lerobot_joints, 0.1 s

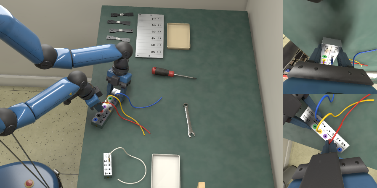R joints -55 30 60 -6 -71 18, 446 262 56, 27 21 -94, 62 -79 0, 4. L joints 27 23 64 16 -102 -131, 491 361 18, -10 -35 -93, 97 -26 0, 50. Torso joints 735. Camera 815 -863 1610, -11 62 -78, 98 19 2
{"right_j1.pos": -54.6, "right_j2.pos": 29.6, "right_j3.pos": 60.4, "right_j4.pos": -6.1, "right_j5.pos": -70.7, "right_j6.pos": 17.6, "right_grip.pos": 5, "left_j1.pos": 27.4, "left_j2.pos": 22.6, "left_j3.pos": 64.5, "left_j4.pos": 15.8, "left_j5.pos": -101.5, "left_j6.pos": -131.3, "left_grip.pos": 53, "t1.pos": 735.1}

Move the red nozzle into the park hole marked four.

{"right_j1.pos": -54.6, "right_j2.pos": 29.7, "right_j3.pos": 61.7, "right_j4.pos": -6.2, "right_j5.pos": -72.2, "right_j6.pos": 18.0, "right_grip.pos": 0, "left_j1.pos": 27.3, "left_j2.pos": 22.7, "left_j3.pos": 62.9, "left_j4.pos": 15.7, "left_j5.pos": -100.1, "left_j6.pos": -131.7, "left_grip.pos": 42, "t1.pos": 734.5}
